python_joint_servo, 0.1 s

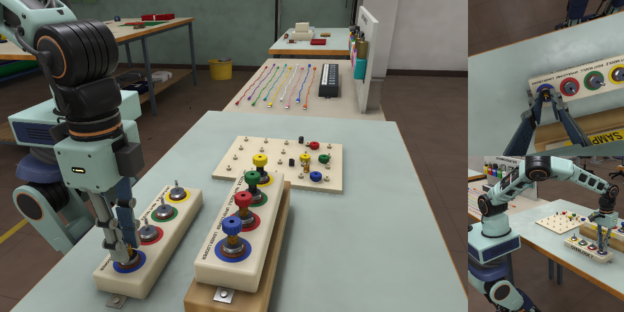R joints 87 51 59 95 -49 63 -14, 383 -389 934, 1 0 -100, -1 100 0, 22. Torso joints 368. Base. Camera 661 -720 1277, -26 85 -46, 96 27 -3
arm.servo_j([1.519, 0.897, 1.032, 1.662, -0.852, 1.092, -0.238])
arm.gripper.move(0.022)
torso.move(0.368)
base.move(0.000, 0.000, 0.000)

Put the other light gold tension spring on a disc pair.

arm.servo_j([1.524, 0.884, 1.041, 1.659, -0.839, 1.104, -0.245])
arm.gripper.move(0.028)
